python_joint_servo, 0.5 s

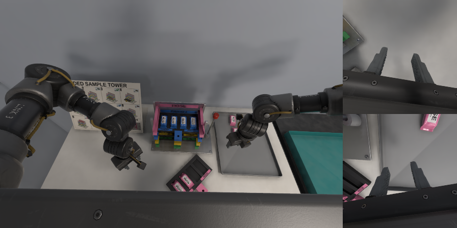R joints 81 43 -122 114 -56 -23 -39, 397 -304 98, 3 0 -100, 27 -96 1, 43. L joints 76 21 -121 130 -70 -33 60, 299 180 113, 0 0 -100, -69 73 0, 51. Torso joints 939. Base. Head 1 56. Camera 121 1 773, 56 1 -83, 2 -100 0
right.servo_j([1.406, 0.754, -2.131, 1.994, -0.974, -0.396, -0.683])
right.gripper.move(0.043)
left.servo_j([1.331, 0.362, -2.113, 2.271, -1.216, -0.569, 1.054])
left.gripper.move(0.051)
torso.move(0.939)
base.move(0.000, 0.000, 0.000)
head.move(0.017, 0.976)

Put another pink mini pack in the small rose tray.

right.servo_j([1.341, 0.711, -2.082, 1.470, -0.897, -0.117, -0.694])
left.servo_j([1.333, 0.362, -2.114, 2.275, -1.218, -0.569, 1.058])
torso.move(0.938)
